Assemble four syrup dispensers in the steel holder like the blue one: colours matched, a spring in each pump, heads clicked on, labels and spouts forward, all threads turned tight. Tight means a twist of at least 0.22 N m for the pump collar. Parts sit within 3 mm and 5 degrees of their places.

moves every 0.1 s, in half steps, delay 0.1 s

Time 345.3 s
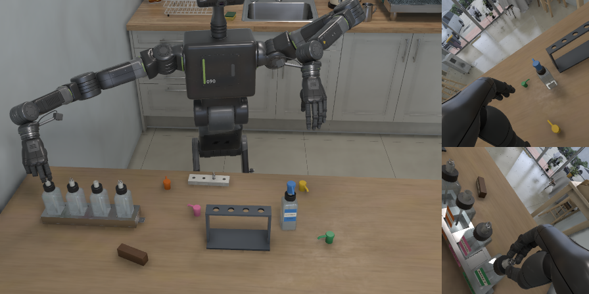C535 R347740551499600499540499408012t515533625i524561625m506559625r490541561l479540555e367702642 L571708586500600500494500600096t515512623i521394624m504394625r487393622l472396602e619646671

Rm501511501r500499503l500500502
R502498499m500502500r500499503
Rm500497500l500500502
Rr500500502
R503494501l500499501
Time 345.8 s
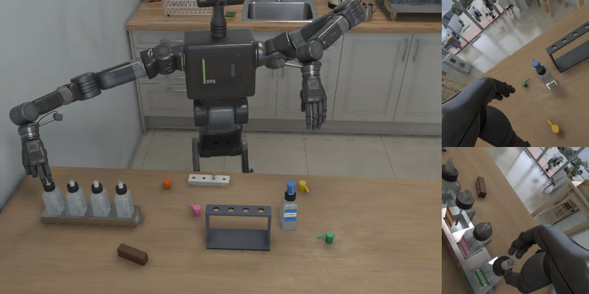C535 R347741551499600499540499408025t515527625i524567625m506568626r490540565l478540559e367702642 L571708585500600500494500600096t515512623i521394624m504394625r487393622l472396602e619646671

R503490501
R503472503
R508454504l501499501
R526448508
R548454515
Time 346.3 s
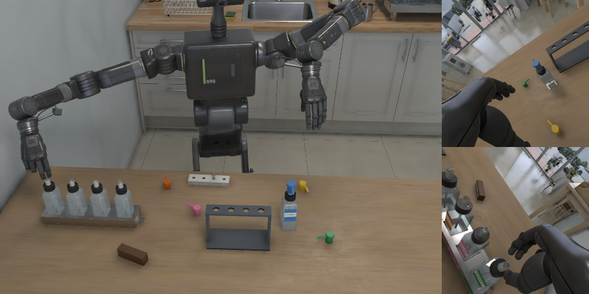C535 R348734551499600499540499408025t515527625i524567625m506567626r490540566l479539560e367700642 L571708585500600500494500600096t515512623i521394624m504394625r487393622l472396602e619646671

R566478523
R582502528
R603520533
R616528537
R621530539
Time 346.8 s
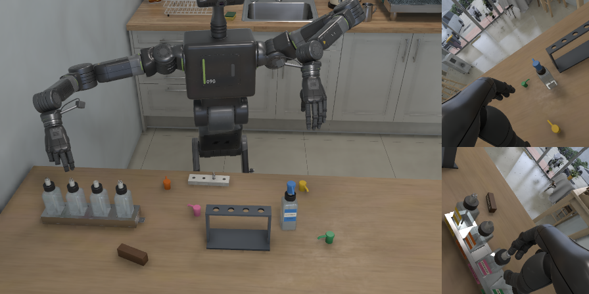C535 R372734559498600499540499408025t515527625i524567625m506567626r490540566l479539560e361697657 L571708586500600500494500600096t515512623i521394624m504394625r487393622l472396602e619646671

R623530538
R624532538501500497500
R623532538
R620530537
R620530537
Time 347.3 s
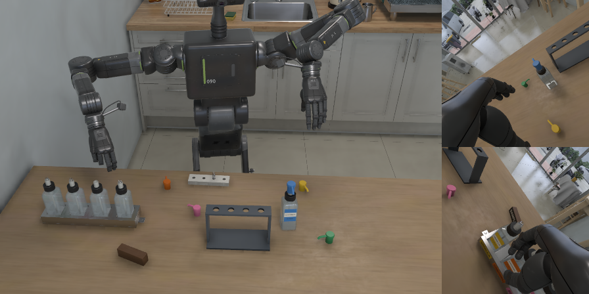C535 R401742568499600499540499408025t515527625i524567625m506567626r490540566l479539560e360695662 L571708586500600500494500600096t515512623i521394624m504394625r487393622l472396602e619646671

R620530537
R620532537502500499500
R620532537e519542448
R619530535
R622530537
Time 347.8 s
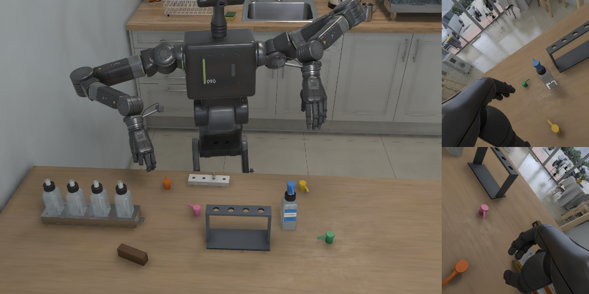C535 R433751579499600499540500408025t515527625i524567625m506567626r490540566l479539560e362703654 L571708586500600500494500600096t515512623i521394624m504394625r487393622l472396602e619646671

R620532537
R620532537
R618530538
R621532539
R616530539
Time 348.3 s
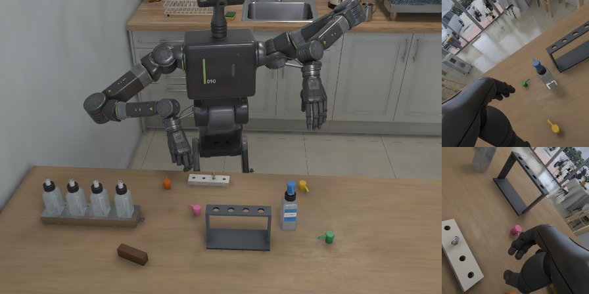C535 R465759589500600500540500408025t515527625i524567625m506567626r490540566l479539560e377722634 L571708586500600500494500600096t515512623i521394624m504394625r487393622l472396602e619646671

R603528533e593556447
R582526528
R554528519
R528532511
R508522505
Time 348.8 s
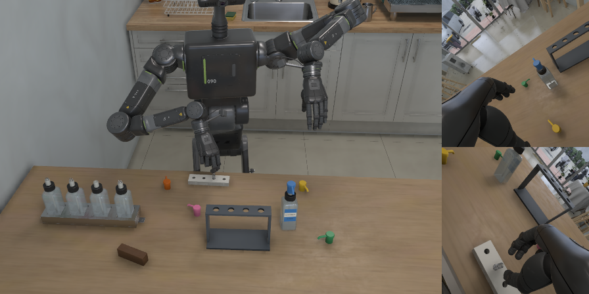C535 R488767596499600500540500408025t515527625i524567625m506567626r490540566l479539560e400737622 L571708585500600500494500600096t515512623i521394624m504394625r487393622l472396602e619646671

hold
R497498499
hold
hold
hold
R496498501
